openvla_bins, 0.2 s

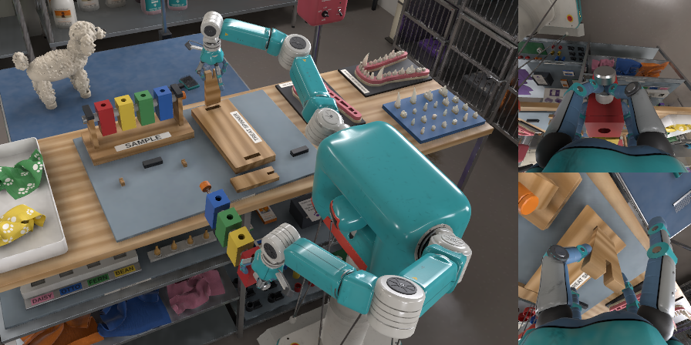R -171 -354 1902, -7 64 76, 87 -33 36, 54, tips 0 -33 123, 77 0 122, 0 35 123, -81 0 120. L 5 267 1352, -21 51 83, -27 79 -56, 36, tips 0 9 121, 10 0 123, 0 -40 123, -39 0 122. Base. Camera 1256, 6 -72 -69

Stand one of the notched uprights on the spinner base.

129 133 127 137 128 129 79 128 128 128 128 128 128 128 128 128 128 128 128 128 128 128 128 128 128 43 128 128 128 128 128 128 128 128 128 128 128 128 128 128 128
